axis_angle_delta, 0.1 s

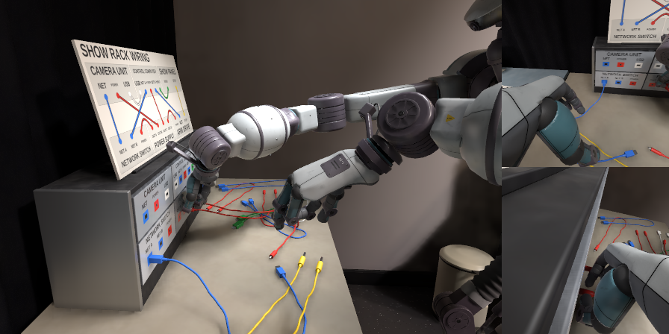R 963 24 882, 36 10 -93, -9 -99 -14, 6, tips 24 40 133, 26 77 135, 9 54 92. L 654 351 1009, 20 -43 -88, -91 -42 0, 47, tips 21 -12 154, 22 -104 155, 9 -54 93. Base. Camera 697 960 1275, 8 -96 -26, -100 -8 -1

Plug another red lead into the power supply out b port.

right position: 0.0 -0.1 0.1; rotation: 0.95 -0.02 0.30 0.1; gripper: 0.8; thumb: 0.0 -0.2 0.0; index: 0.0 0.1 0.0; middle: 0.0 0.0 0.1
left position: 0.1 -0.7 0.0; gripper: 4.7; thumb: 0.0 0.0 0.0; index: 0.0 0.0 0.0; middle: 0.0 0.0 -0.1
base: 0.0 0.0 0.0
